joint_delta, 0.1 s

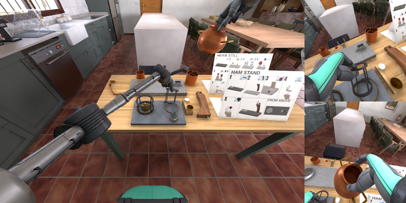R joints 107 28 -48 32 64 -79 23, 726 -312 1197, 10 40 -91, 96 -27 -1, 68, tips 15 4 125, 23 87 125, 6 87 125, -10 43 56, -22 42 51. L joints 69 -2 -58 58 32 -61 57, 647 -126 882, -2 -34 -94, -100 2 1, 0, tips 14 -44 124, 17 -53 126, 6 -45 63, -10 -41 57, -22 -41 52. Torso joints 238. Base. Head 0 38. Camera 144 -1 1291, 70 0 -71, 0 -100 0

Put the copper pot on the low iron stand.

R500503500507500497503485t503535496i499481498m500483497r500500500l500500500 L501501501501501500500501t503484494i502516493m500500500r500499500l500500500 B500500500
